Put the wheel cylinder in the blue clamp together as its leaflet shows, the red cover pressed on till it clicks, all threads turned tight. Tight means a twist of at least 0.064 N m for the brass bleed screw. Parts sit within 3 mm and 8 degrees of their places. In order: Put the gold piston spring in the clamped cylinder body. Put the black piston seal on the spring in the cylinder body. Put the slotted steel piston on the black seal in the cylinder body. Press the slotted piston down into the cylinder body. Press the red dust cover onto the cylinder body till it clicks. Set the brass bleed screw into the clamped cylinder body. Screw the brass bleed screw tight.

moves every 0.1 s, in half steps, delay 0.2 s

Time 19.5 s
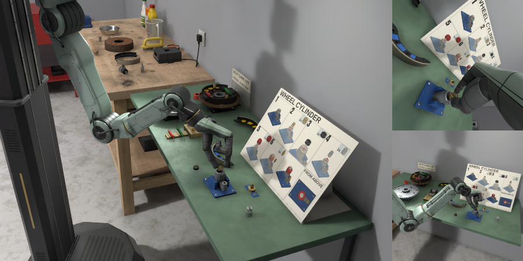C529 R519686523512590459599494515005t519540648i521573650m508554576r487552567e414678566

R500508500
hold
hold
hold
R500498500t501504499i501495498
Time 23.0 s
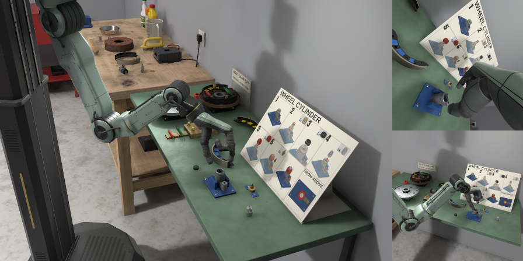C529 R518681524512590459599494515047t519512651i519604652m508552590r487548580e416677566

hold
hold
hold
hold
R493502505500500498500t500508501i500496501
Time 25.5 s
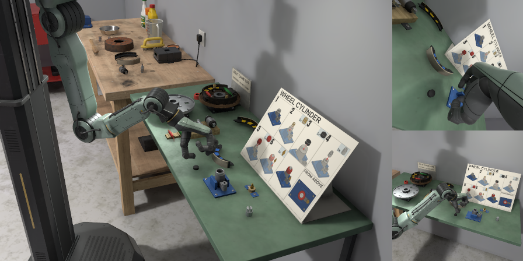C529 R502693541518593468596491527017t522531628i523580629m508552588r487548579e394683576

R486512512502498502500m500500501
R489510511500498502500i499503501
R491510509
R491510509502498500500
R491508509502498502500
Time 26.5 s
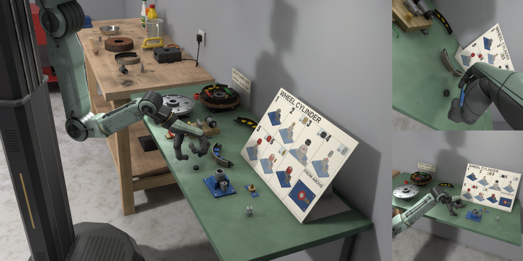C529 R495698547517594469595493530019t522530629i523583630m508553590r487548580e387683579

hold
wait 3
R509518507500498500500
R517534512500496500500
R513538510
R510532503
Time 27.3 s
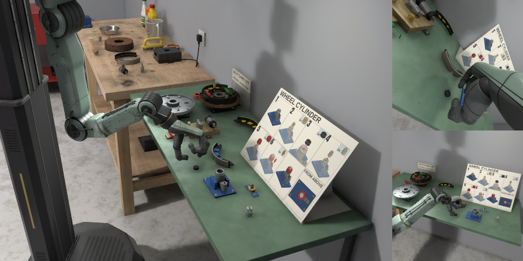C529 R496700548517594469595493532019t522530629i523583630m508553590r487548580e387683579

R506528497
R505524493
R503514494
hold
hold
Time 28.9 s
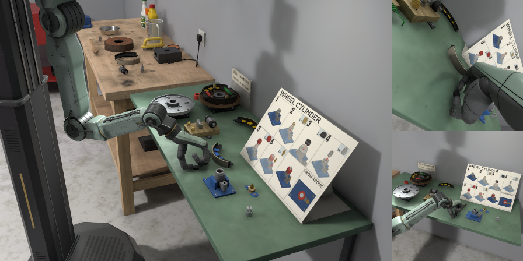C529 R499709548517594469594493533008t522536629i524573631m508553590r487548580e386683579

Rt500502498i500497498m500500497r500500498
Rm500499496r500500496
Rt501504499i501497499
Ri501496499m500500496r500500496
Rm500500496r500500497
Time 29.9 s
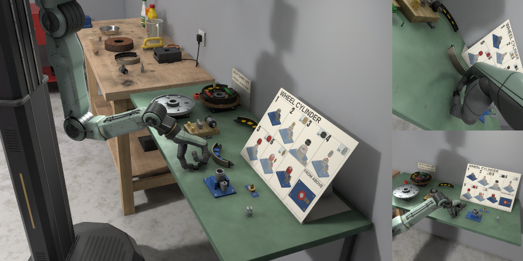C529 R499709548517594469594493533006t522537629i525571631m508552581r487549573e386683579

hold
Rm500501499r500501499
R500500500
R500496500
R500492500
R500486500
R500484500t500502499i500498499m500499501r500500501
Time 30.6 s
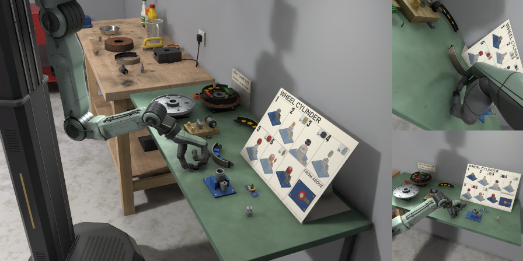C529 R499708548517594470594493533007t522537629i525571631m508554578r487551569e386683579

R500482500m500499502r500500502
R500480500m500499503r500499503
R500480500
R500486500m500500502
hold
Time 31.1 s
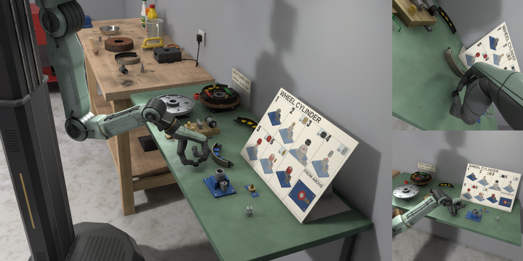C529 R499704548518594469594493533006t522537629i524571631m508553580r487550571e387683579

hold
hold
R516476482
R533452462
R545442445
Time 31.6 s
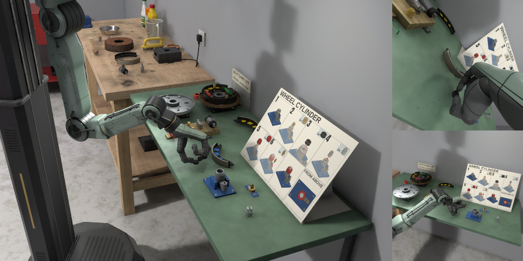C529 R499702548517594470594493533006t522537629i524571631m508553582r487550572e388683578

R553442432
R558450425500502500500
R558462423500504500500
R549478434
R537492450t500504499i500496498
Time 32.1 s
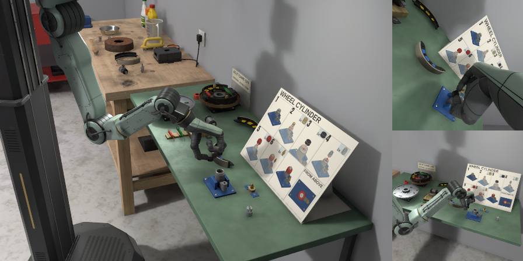C529 R515687528517594470595493531006t522537629i524571631m508553582r487550572e413678565

R519498474m500500499r500501499
Rt500505498i501495498m500500498
Rt501504498i501496498r500501498
Rt500503499i500497499r500500499
Rm500500501r500499501
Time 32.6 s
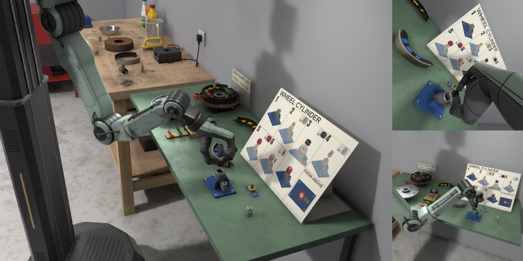C529 R520685521517594470595493531006t522537629i524571631m508553580r487550571e418675561

R500500498
Rm500500502
R500500500
hold
hold
R500514500
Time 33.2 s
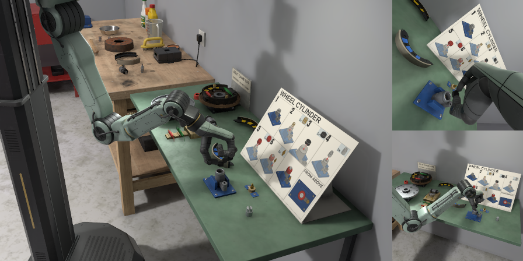C529 R520686521517594469595493531006t522537629i524571631m508553582r487550572e418676561

R502526500
R500526500
R500520500
R500516500
R500514500
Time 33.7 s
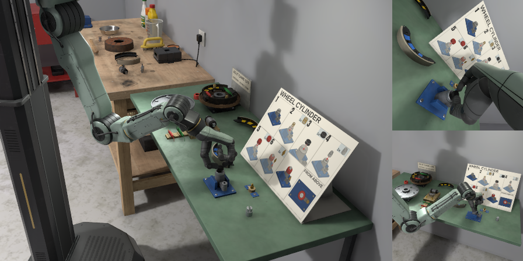C529 R520691521517594469595493531006t522537629i524571631m508553582r487550572e416676562

R500508500
R500504500
hold
hold
R500500500t500502499i500499499
Rt501500500i500499500
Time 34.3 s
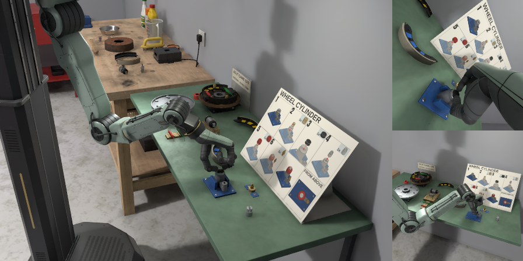C529 R520693521517594469595493531006t522537629i524570631m508553582r487550572e415677562

Rt500499500i500501500
hold
Rt500498500i500502500
Rt500498500i500502500
Rt500495500i499505500
Rt500493500i499510500m500500504r500499504
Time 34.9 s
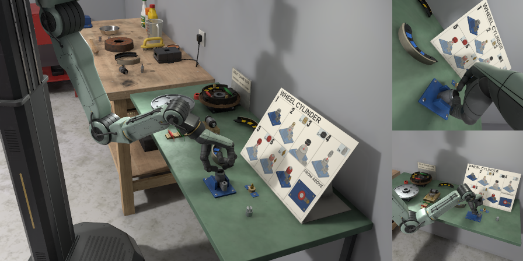C529 R520693521517594469595493531008t522536629i524572631m508553582r487550572e415677562

Rt500491502i498511500m500500506r500499506
Rt500495500i499508499m500500506r500499506
Rt500499499m500500504r500500504
hold
hold
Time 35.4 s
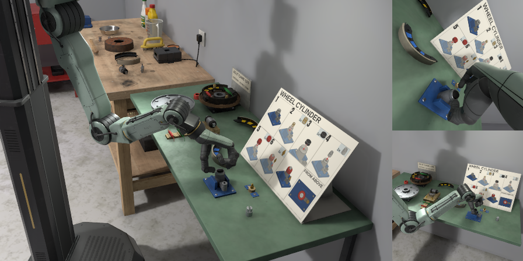C529 R520693521517594469595493531022t522527629i523584630m508552589r487548579e415677562

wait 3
R500486502
R497460506
R495444509
R495446509
R497460506
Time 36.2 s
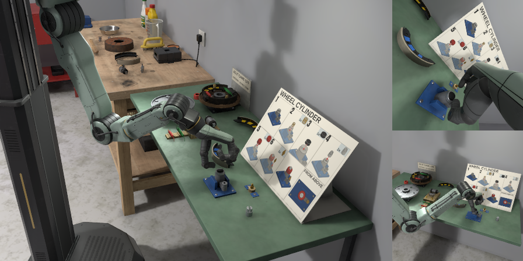C529 R519687522517594469595493531022t522528628i523584630m508552589r487549579e416676562

R500480502
hold
hold
Rt500500502i500502503m500500502
Rt501494510i500510512m499501514
Rt501479519i501525519m498517541
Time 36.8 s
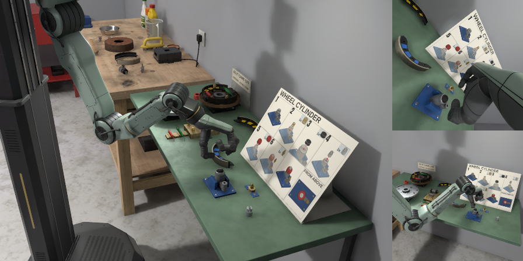C529 R519680523517594469595493531022t522528629i522585631m508552589r487549579e419675560

Rt501467517i505534515m499544554
Rt500468509i505529506m501569544
Rt497480501i507515500m502551520
Rm502530503
Rt497496499m501512499
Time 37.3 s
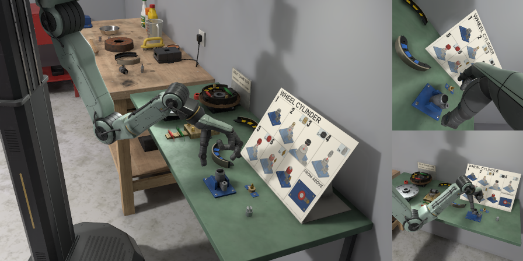C529 R519680523517594469595493531102t523493649i527623649m507605650r487549579e419675560

Ri501500500m500508500
hold
hold
R502502502t500507501i500498500m500497500
R506504503t500511501i500495500m500493500
R508504501t500513501i500492500m500490500
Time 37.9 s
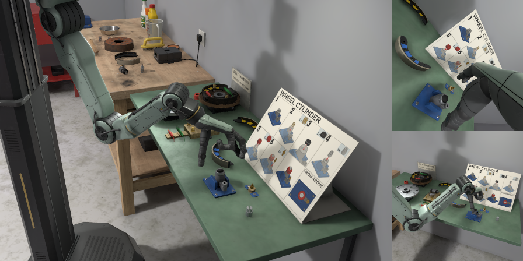C529 R519680523517594469595493531115t519487647i530625649m508626650r487549579e419675560

R508502501t500512500i501493499m500489500
R508502501t500511500i501494498m500489500
R508504503t500511500i500494499m500489500
R506504503t500511500i500493500m500489500
R506504501t500511500i500491500m500489500
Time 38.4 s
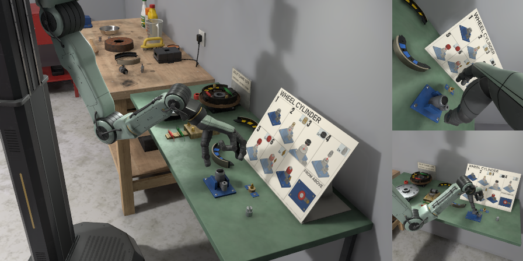C529 R521681523517594469595493531086t519506649i531611650m508611650r487549579e420675561

R508502501t500511500i500489500m500489500
R508502501t500510500i500489500m500489500
R508504501t500508500i500489500m500489500
R506504501t500508500i500489500m500489500
R504504501t500508500i500489500m500489500
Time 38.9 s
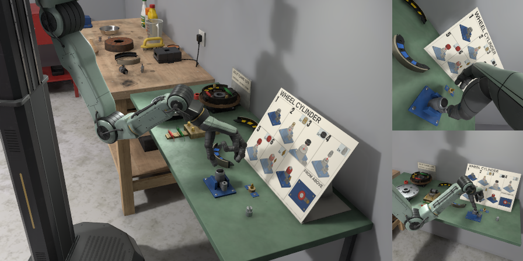C529 R523682524517594469595493531054t519522649i531597650m508593650r487549579e421674561

R502504500t500507500i500489500m500495500
R500504500t500502500i500495500m500496500
R500504500t500498500i500499500m500499500
R502504500t501507498i500496499m500494499r500500499
R502504500t500501500i500498500m500499500r500500501
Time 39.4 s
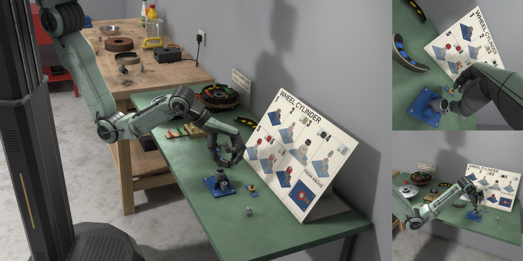C529 R524683524517594469595493531033t519531649i531582650m508582650r487549579e421674561

Rt500504499m500498499r500500501
R500504500t501510498i499494499m500496498r500500498
R500504500t500499500i500501500m500501500r500499500
R502504500t500497501i500501500r500500501
R502504500t499493502r500500502
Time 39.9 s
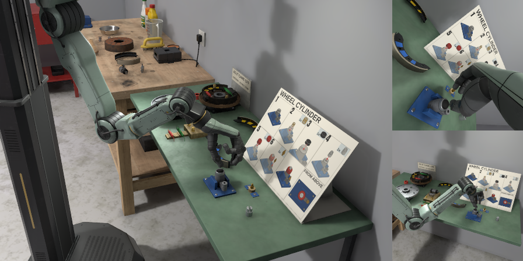C529 R524685524517594469595493531021t520538647i530578649m508577648r487549579e421674561

R502504502m500502501
hold
hold
hold
hold
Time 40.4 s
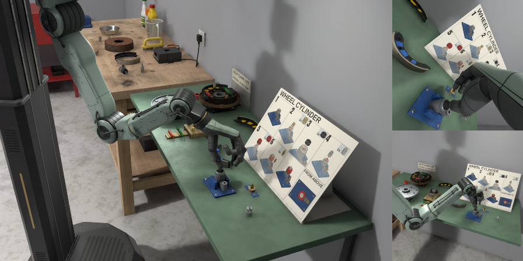C529 R524685524517594469595493531030t519531649i531580650m508581650r487548580e421675561

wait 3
R500508498
R500516498
R500518498
R500512498
R500506500
R500500500
R500484500
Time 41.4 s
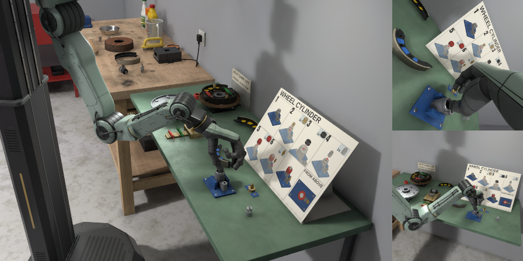C529 R525689524517594469595493531030t519531649i531580650m508581650r487548580e420675562

R500466500
R500460500
R500466500
R500480500
hold
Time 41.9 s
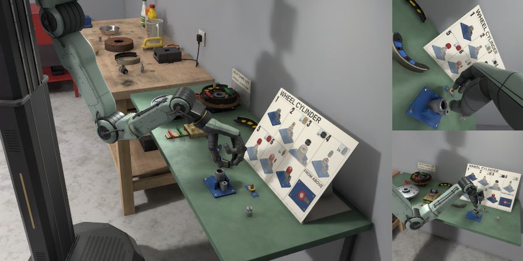C529 R525682524517594469595493531030t519531649i531580650m508581650r487548580e422674560

hold
hold
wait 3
R507502481506508501500
R515504460512516500500
R522508442516522498500
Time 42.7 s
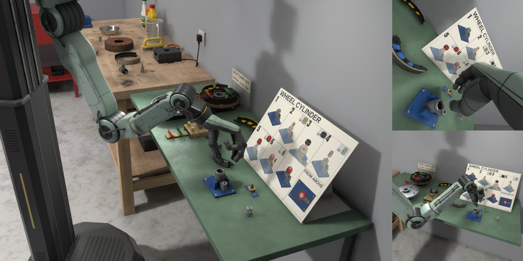C529 R525681523517594470595493530030t519531649i531580650m508581650r487548580e423673560

R525512435518524498500
R525512431518526498500
R523514428518526498500
R523518428516528500500
R523520428516528502500
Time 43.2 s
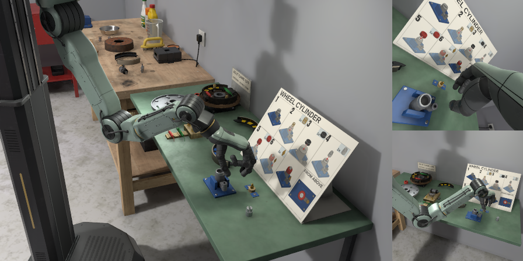C529 R531684505511598484599489505030t519531649i531580650m508581650r487548580e430667550

R521522428516528502500
R519522432514528502500
R515518445510522501500
R511514459508516499500
R507508479
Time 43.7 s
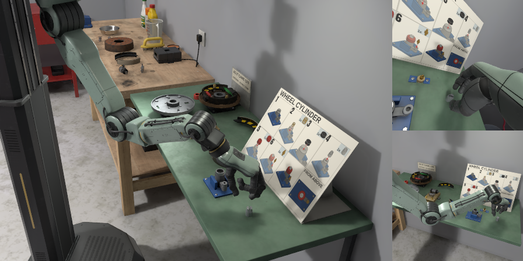C529 R537690487506600497597493479030t519531649i531580650m508581650r487548580e436659540

hold
hold
hold
hold
hold
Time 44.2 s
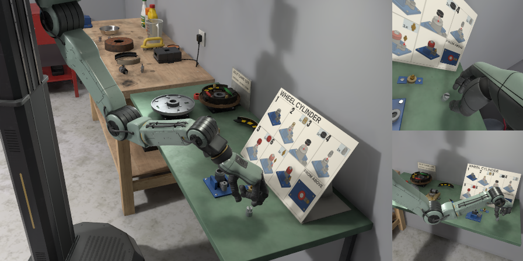C529 R537691484507600498597493475030t519531649i531580650m508581650r487548580e437658539

hold
R509516509
R516530516
R514536514
R507532505
R502530500500502500500
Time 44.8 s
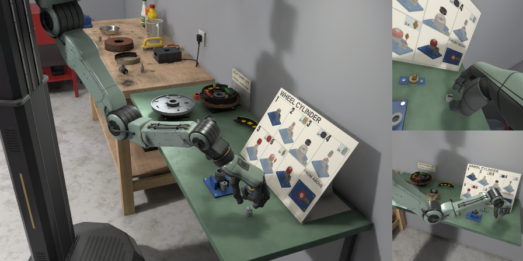C529 R540696487507600498597493475030t519531649i531580650m508581650r487548580e438658540

R500528500
R500518500500500500500
hold
hold
R500498500
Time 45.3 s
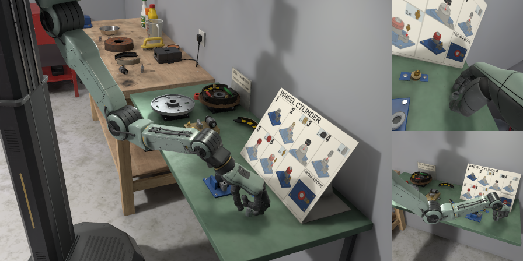C529 R540702487506600498597493475030t519531649i531580650m508581650r487548580e437659541

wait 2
Rt500505500i500497500m500496500
R500502500t500506500i500496500m500495500
Rt500506500i500496500m500495500
Rt500505500i500496500m500495500
Rt500505500i500496500m500495500
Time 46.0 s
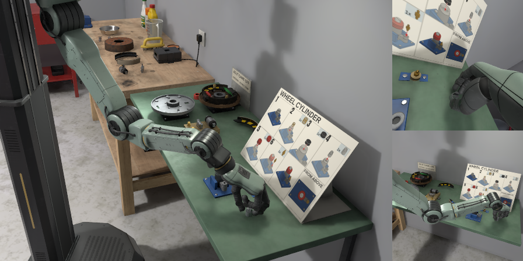C529 R540702487507600498597493475021t520537649i531577650m508576650r487548580e437659541

Rt500505500i500496500m500495500
Rt500505500i500495500m500495500
Rt500500499i500495500m500499500
Rt500503499i500499500m500499499
Rt500507498i499499499m500497498r500500498
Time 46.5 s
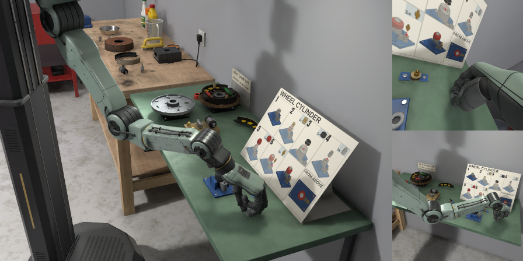C529 R540702487507600498597493475011t520541649i531572650m508571651r487548580e437659541

Rr500500496
hold
R500494500i500498499r500500496
R500488500i500497499r500500497
R502478500r500500497
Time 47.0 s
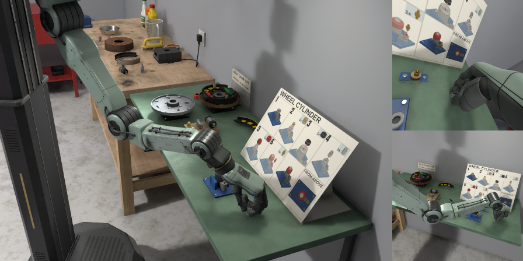C529 R540702487506600498597493475010t520543649i530573650m508571650r487548576e437659541

R500474500r500500497
R500474500r500501497
R500476500t501506498m500496499
Rt501507498i499496499r500501498
Rr500501497
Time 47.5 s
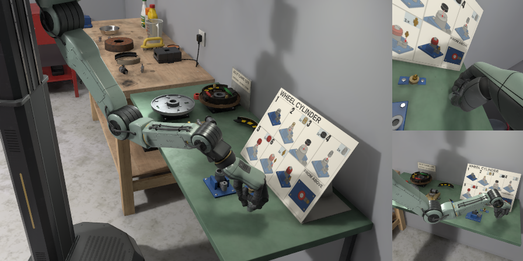C529 R540696487507600498597493475010t520543649i531572650m508571650r487549571e438658540

hold
R500498500r500501498
hold
hold
R487482521498492500500
R474464543498486500500
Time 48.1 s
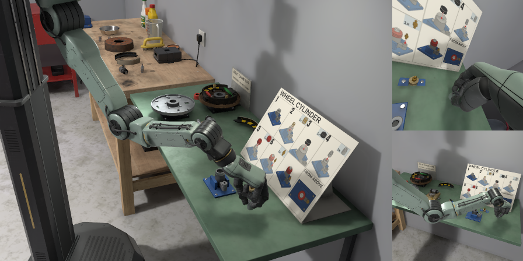C529 R540695487506600498597493475009t520543648i531572650m508570650r487551568e438658540

R464454560498480500500
R457452571496474501500
R452456578496472501500
R449464580498472502500
R447476580498470502500
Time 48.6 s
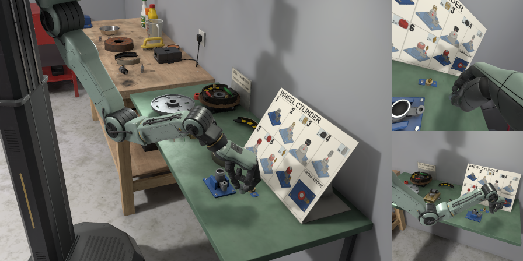C529 R532685501507600496599492492009t520543648i531572650m508570650r487551568e431665546

R448486578496470501500
R455496565498476502500
R468500546500482502500
R483502524
R495502507502496502500
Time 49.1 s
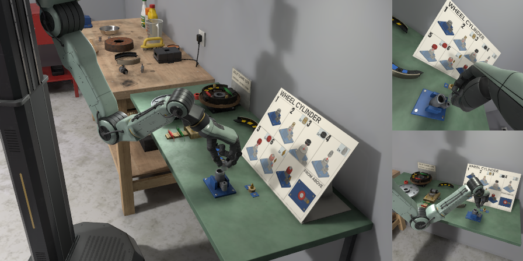C529 R519680520509599494598492516009t520543648i531572650m508570650r487551568e424671554

hold
hold
hold
hold
hold
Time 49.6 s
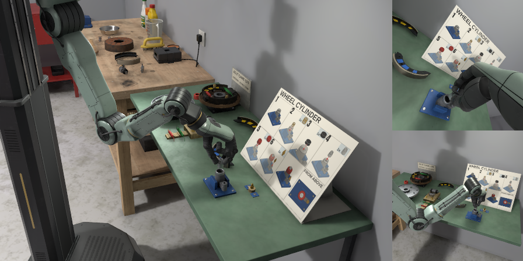C529 R518680522508600494598493519009t520543648i531572650m508570650r487551568e424671554

R500510502
R500522502500502500500
R498522502
R500516502
R500516500
R500516500
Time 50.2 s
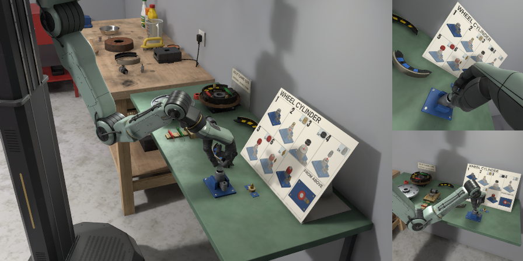C529 R517684522508600494598493519009t520543648i531572650m508570650r487551568e422673555

hold
hold
hold
Rt500503499i500498499m500498499
Rt501500500i500499500m500499500
Rt500499500i500501500m500501500
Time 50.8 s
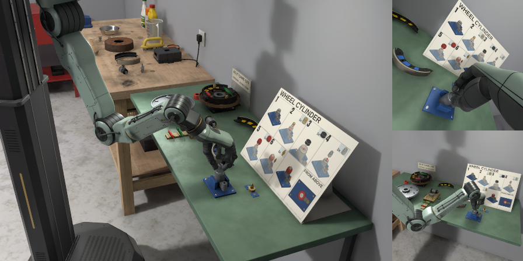C529 R518686522508599494598493519009t520543648i531572650m508570650r487551568e421673555

R498498500t500499500
R500488500t500499500i500501500m500502500
R500474498t500498500i500501500
R501470496t500495500i500505500m500505500r500500501
R501474494t500491500i500508500m500509500r500498505
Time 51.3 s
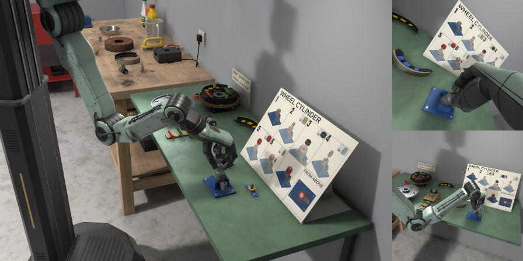C529 R517685522508600494598493519013t520541649i531574650m508572650r487551568e421673555

R501484496t500489500i500510500m500511499r500499506
Rr500499507
Ri500502500r500499507
Rm500501500
hold
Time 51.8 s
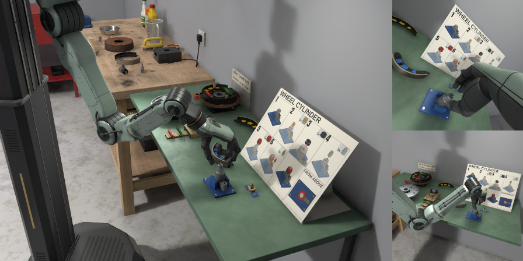C529 R517680521508600494598493518035t520530649i531585650m508584649r487549575e424671553

Rr500500501
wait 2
R519500507
R537500513
R537504513
R527508510
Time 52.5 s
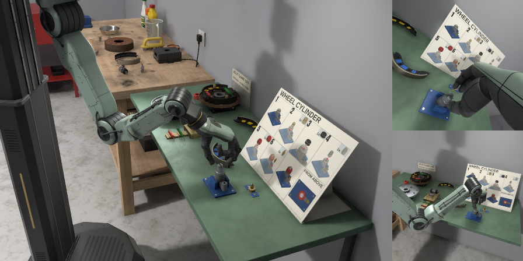C529 R519680522508600494598493519036t520529649i531583650m508584650r487548579e425671553

R513512506
R502516500
R498520498
R498522500
R500526500t500498501
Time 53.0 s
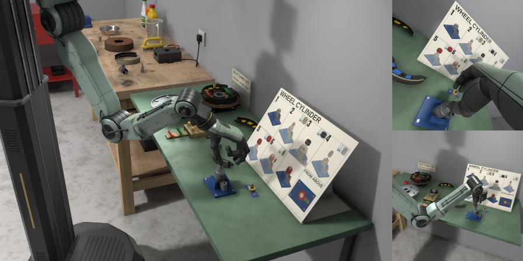C529 R525683524508600494598493519035t520530648i531583650m508584650r487548579e427670554

R500532500t500496501
R500532498t501494502
R500532498t502492502
Rt502490503
Rt502489503
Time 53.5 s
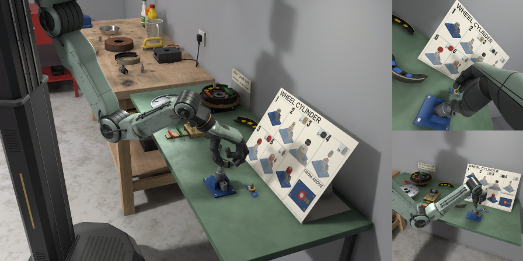C529 R525684524508599494598493519030t518534647i531583650m508584650r487548579e427670554

Rt503488503
Rt503487503
Rt504486503
Rt504485503
R498528500t504482503i500502500m500502500
R498510504t504477502i500506500m500505500
R497490510t505475502m500505500
R495472524499498496500t504477501
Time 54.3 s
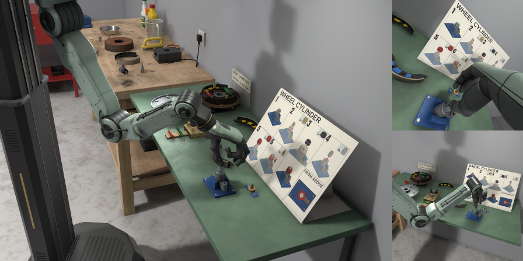C529 R525683524508599493598494519034t518531648i531584650m508585650r487548579e428670554

R491460541495494491500t501482500
R487462569492488487500t497506499
R486472593488484484500t497513499
R486482607488484484500t497514499
R486486609490484485500
